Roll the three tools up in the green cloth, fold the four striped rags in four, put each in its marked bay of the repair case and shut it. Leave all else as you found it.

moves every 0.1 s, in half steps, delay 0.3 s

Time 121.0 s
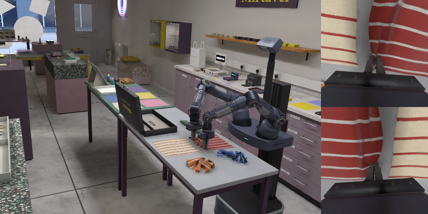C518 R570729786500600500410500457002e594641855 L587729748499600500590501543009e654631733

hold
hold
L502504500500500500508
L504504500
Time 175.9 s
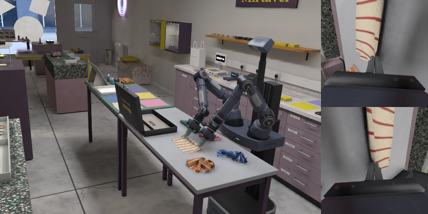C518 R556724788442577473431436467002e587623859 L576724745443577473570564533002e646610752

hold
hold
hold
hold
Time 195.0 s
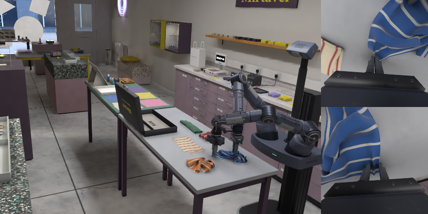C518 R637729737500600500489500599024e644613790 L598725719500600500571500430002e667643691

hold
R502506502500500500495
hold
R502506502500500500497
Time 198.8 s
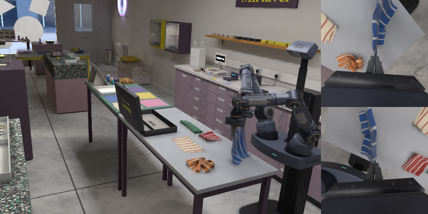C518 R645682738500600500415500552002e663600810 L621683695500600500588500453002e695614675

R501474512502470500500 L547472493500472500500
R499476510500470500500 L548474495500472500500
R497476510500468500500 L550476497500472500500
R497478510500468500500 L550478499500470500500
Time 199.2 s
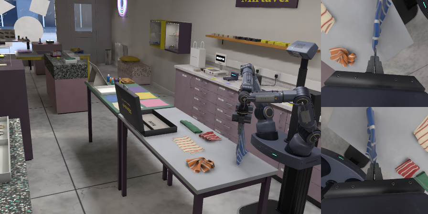C518 R645676740500600500405500532002e665600813 L630677693500600500595500470002e704608673

R497478510500468500500 L550478501500470500500
R497478508500470500500 L550478505500470498500
R498478506500470500500 L550478505500470498500
R498480506500470500500 L552478508500468500500
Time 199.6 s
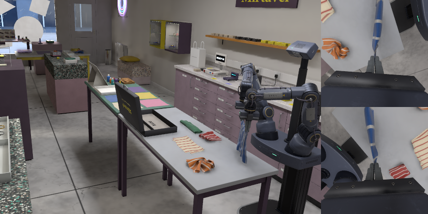C518 R644672742500600500400500509002e667599815 L640672692499600500600501491002e715603673

R498480504500468500500 L551478510500468500500
R498480502500468502500 L551480511500468500500
R496480500500470502500 L549480511500470498500
R498480500500472500500 L545480513500472498500
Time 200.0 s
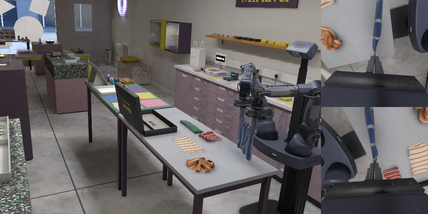C518 R643667743500600500401500487002e668599817 L650667693499600500599500513002e725599675

R498484500500476500500 L539484513500476500500
R500488500500480500500 L531488510500480500500
R502490498500486500500 L526488508500486500500
R500494498500492500500 L514492505500492500500
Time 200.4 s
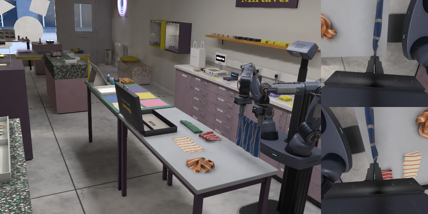C518 R642664743500600500405500468002e668599817 L659664695500600500595500532002e734596677

hold
R502498502
L502500500
hold
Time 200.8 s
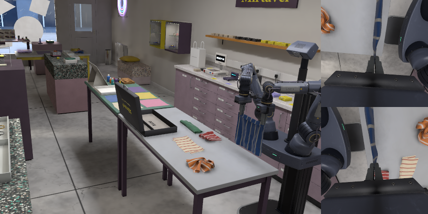C518 R642662743500600500410500457002e668600817 L664662697500600500590500543002e740596678

hold
R502500500
hold
hold
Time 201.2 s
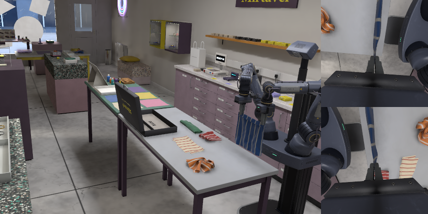C518 R642662743500600500409500457002e668599817 L664662697500600500591500543002e740596678

hold
hold
hold
hold
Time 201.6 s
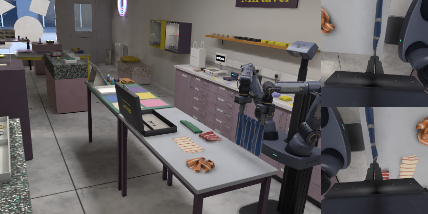C518 R642662743500600500409500458002e668599817 L664662697500600500591500542002e740596678

hold
hold
hold
R488500495 L488500495
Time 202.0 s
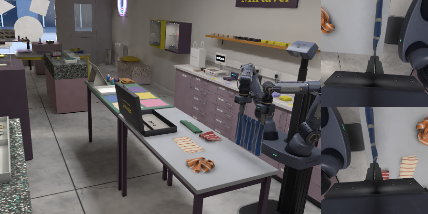C518 R642662743500600500409500458002e668599817 L664662697500600500591500542002e740596678

R473500488e467514488 L475500488
R459502479 L459502479
R451504477 L451502477
R448502474 L448504474
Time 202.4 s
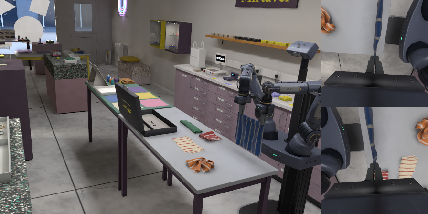C518 R640662742500600500409500458002e667600816 L662662696500600500591500542002e739596678

R447502476 L448504474
R450504475 L448502474
R448504474 L448504474
R448504474 L448506474
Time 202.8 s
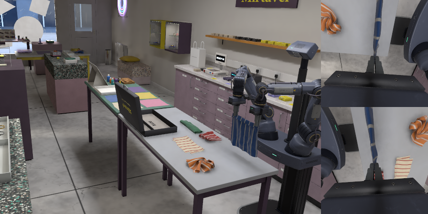C518 R630662737500600500409500458002e657604811 L651663691500600500591500542002e729598676

R448506474 L448506474
R448510474 L448508474
R448512474 L450512475
R449514477 L451516477
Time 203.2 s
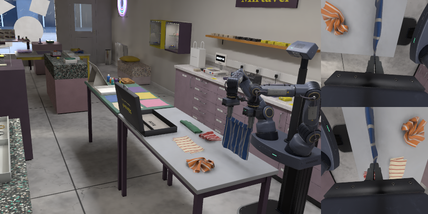C518 R618664732500600500409500458002e649608805 L640664686500600500591500542002e719601675

R455520479 L455520479
R479530489 L479530491
R504538502 L504538502
R529538514e498500526 L529538514
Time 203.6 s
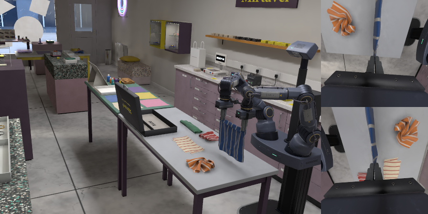C518 R607667726500600500409500458002e643614797 L628667680500600500591500542002e708606674

R543534521 L541534519
R549534523 L547534521
R549532521 L549532523
R547532521 L547532523
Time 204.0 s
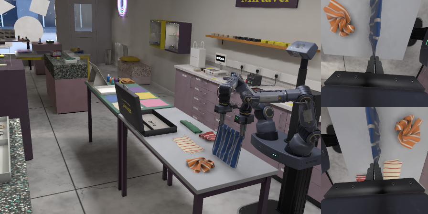C518 R608675727500600500409500458002e641616797 L630675681500600500591500542002e707607673

R545534521 L547534521
R545536521 L545536521
R545538521 L545536521
R543536521 L543536521
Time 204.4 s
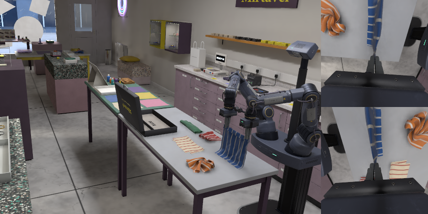C518 R618682731500600500409500458002e644613804 L639682685500600500591500543002e714603673

R545538521 L545538521
R545536521 L545538521
R545538523 L545538521
R543538523 L545536521
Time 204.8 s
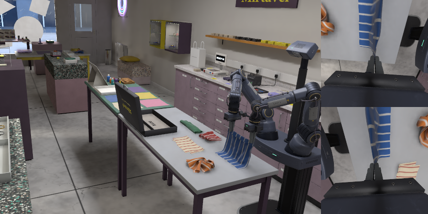C518 R627690736500600500409500458002e647610808 L648690690500600500591500543002e719601673

R543536521e501500510 L543536521
R541532519 L541534519
R537530517 L535530516
R529524514 L529524514
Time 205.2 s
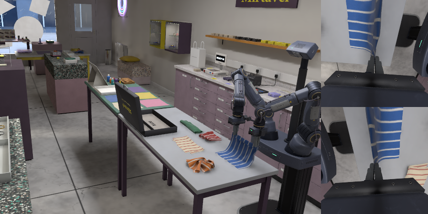C518 R636699740500600500409500458002e650609810 L658699694500600500591500542002e722600674

R521516509 L521516509
R512508507 L514508507
R506502502
hold
